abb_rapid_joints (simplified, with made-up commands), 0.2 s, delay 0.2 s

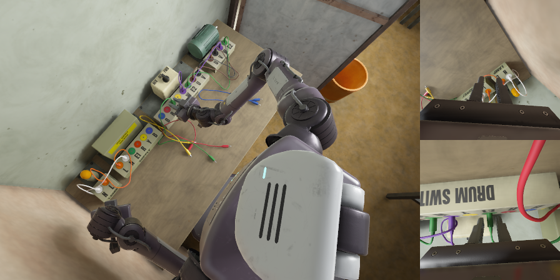R joints 48 41 -120 79 42 -39 86, 538 -231 892, 87 0 -49, 0 100 0, 24. L joints -17 1 2 129 9 -100 -54, 386 249 1050, 21 0 -98, 68 71 15, 24. Torso joints 928. Base. Camera 173 60 1939, 11 -23 -97, -80 -59 5
T_ROB_R: MoveAbsJ [48.0,41.5,-120.1,79.4,42.1,-39.3,86.1], v10, fine, tool0;
T_ROB_R: g_MoveTo 24.3;
T_ROB_L: MoveAbsJ [-17.0,1.1,1.8,129.0,9.1,-100.2,-54.4], v10, fine, tool0;
T_ROB_L: g_MoveTo 23.7;
Set_torso [928.2];
Set_base [0.0,0.0,0.0];

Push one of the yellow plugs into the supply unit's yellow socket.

T_ROB_R: MoveAbsJ [49.9,45.1,-122.4,87.4,44.0,-42.0,83.8], v200, fine, tool0;
T_ROB_L: MoveAbsJ [-17.0,1.1,1.8,129.1,9.1,-100.2,-54.4], v10, fine, tool0;
Set_base [0.0,-0.2,0.0];
